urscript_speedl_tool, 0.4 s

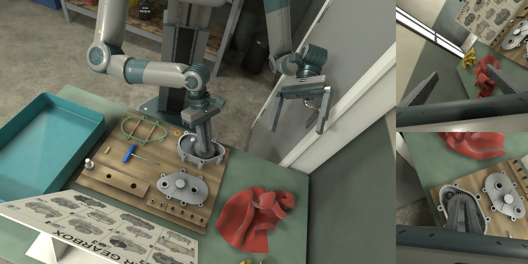R 153 689 451, 29 89 -35, -76 0 -65, 13. L 375 489 413, -28 36 -89, -57 68 46, 128. Base. Camera 757, 14 79 59, 98 -18 0

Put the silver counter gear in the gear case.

speedl(in_tool([-0.002, -0.001, 0.004, 0.00, 0.00, 0.00]), a=5) # right
rq_move(255) # right
speedl(in_tool([0.000, 0.000, 0.000, 0.00, 0.00, 0.00]), a=5) # left
rq_move(0) # left
set_base([0.000, 0.000, 0.000])
